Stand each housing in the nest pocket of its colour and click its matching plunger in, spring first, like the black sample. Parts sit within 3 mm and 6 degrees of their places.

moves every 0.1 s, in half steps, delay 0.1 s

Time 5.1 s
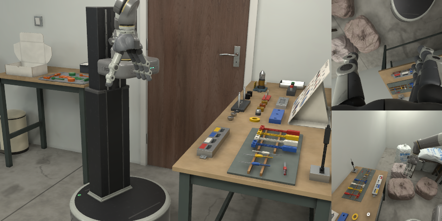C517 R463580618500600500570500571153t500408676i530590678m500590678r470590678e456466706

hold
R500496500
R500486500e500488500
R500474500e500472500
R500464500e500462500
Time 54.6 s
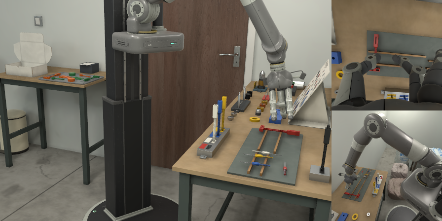C517 R627616622515599492465498407031t500472675i530625657m500526678r470625657e558473653

R541544527499506523500e550584542
R529536520499504519500
R522528515499502513500
R515522510501502509500
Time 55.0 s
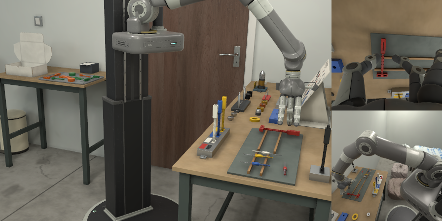C517 R635625627500600492462492408031t500472675i530625657m500526678r470625657e567490660

R508514507500502506500
R505508504
R504504501500500500500
hold
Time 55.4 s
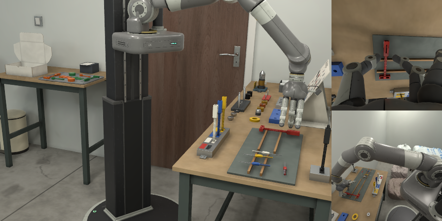C517 R636627628497600492462491408031t500472675i530625657m500526678r470625657e568494662

hold
hold
hold
R498512499
R499526497t500502500m500498500
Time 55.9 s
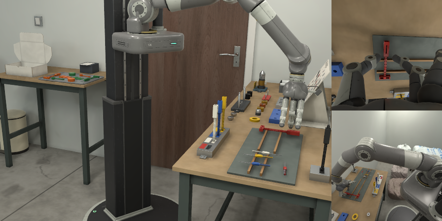C517 R636627628497600492462491408031t500472675i530625657m500526678r470625657e568495661

R499532497t500504499i500498501m500494498r500498502
R500530500500502500500t500502500i500501500m500499500r500500501
R500524500t500505499i500499501m500493498r500498502
R500516500500500500500t500501501i500501499m500500502r500501499
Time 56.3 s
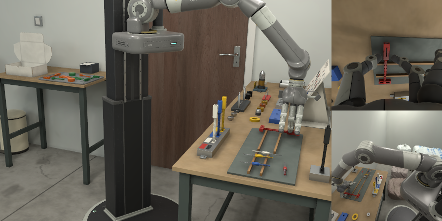C517 R636633627497600492461491408025t500474675i530623658m500522677r470624657e569500661

R500510500t500503501m500498501r500501499
R500506500t500503501m500498502
Rt500504500m500496500
Rt500505500i500501500m500495500
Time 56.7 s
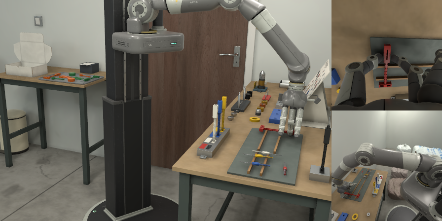C517 R636636627497600492461491408019t500477676i530624657m500520678r470623659e569502661

Rt500505500m500495500
Rt500502500m500499500
R498494499t500508497i500496503m500486494r500499500
R498486499t500516492i500494505m500473486r500496503
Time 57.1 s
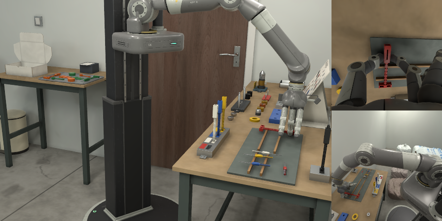C517 R636636627497600492461491408014t500480676i530625657m500518679r470623659e569502661

R500478500t500523488i500493506m500464480r500493506
R500474500i500492506r500494505
R500478500t500522490i500492506r500495504
R500482500i500492506r500495503
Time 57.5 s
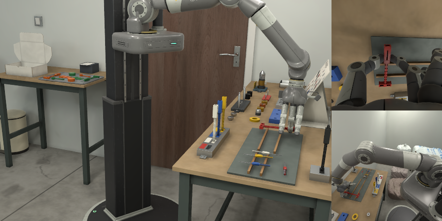C517 R636632627497600492461491408010t500482675i530616664m500516677r470614666e569498661

Ri500492505r500495503
Ri500492505r500497502
Ri500492505r500494504
Ri500492505
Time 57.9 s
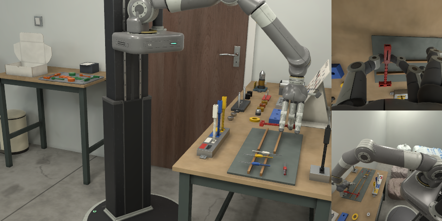C517 R636630627497600492461491408010t500482675i530607670m500516677r470609670e569497661

R498498499i500492504r500497502
R494488493500500496500
R488478487499500491500
R478464478500498485500i500496501
